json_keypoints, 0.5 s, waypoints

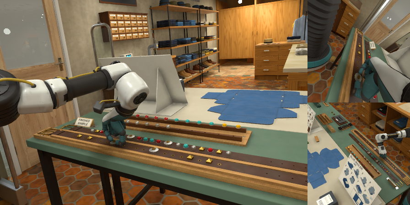R 401 -474 21, 2 5 -100, 27 96 5, 12, tips 17 27 106, 17 64 108, 7 43 72, -10 40 64, -21 39 58. Base. Camera -116 -975 343, 81 52 -27, 52 -85 -10
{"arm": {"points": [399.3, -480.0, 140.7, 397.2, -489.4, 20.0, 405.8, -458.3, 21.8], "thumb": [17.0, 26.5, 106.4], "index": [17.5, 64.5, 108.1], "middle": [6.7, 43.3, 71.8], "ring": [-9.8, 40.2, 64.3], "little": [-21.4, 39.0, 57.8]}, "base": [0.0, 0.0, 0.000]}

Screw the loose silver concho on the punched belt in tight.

{"arm": {"points": [397.5, -479.7, 140.0, 395.7, -482.7, 19.6, 406.9, -466.2, 20.7], "thumb": [18.0, 33.7, 103.5], "index": [19.4, 55.1, 103.2], "middle": [6.7, 43.3, 66.1], "ring": [-9.7, 40.2, 58.6], "little": [-20.5, 39.9, 53.9]}, "base": [0.0, -0.1, 0.000]}
